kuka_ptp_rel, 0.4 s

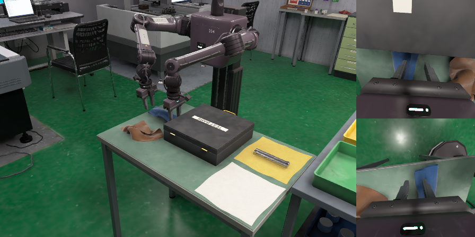R joints 100 18 -119 82 -69 20 64, 499 -97 59, -14 0 -99, -99 1 14, 35. L joints 100 20 -118 87 -67 15 66, 497 94 52, -8 0 -100, 100 -1 -8, 47. Torso joints 667. Base. Camera 1495 1013 797, -65 -59 -48, -67 74 1

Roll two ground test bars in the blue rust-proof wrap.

R: PTP_REL {A1 2.23, A2 7.24, A3 -0.33, A4 7.87, A5 0.77, A6 -4.37, A7 0.20}
R: GRIP(48.7)
L: PTP_REL {A1 1.16, A2 2.45, A3 -1.75, A4 4.91, A5 2.86, A6 -4.34, A7 2.18}
L: GRIP(53.0)
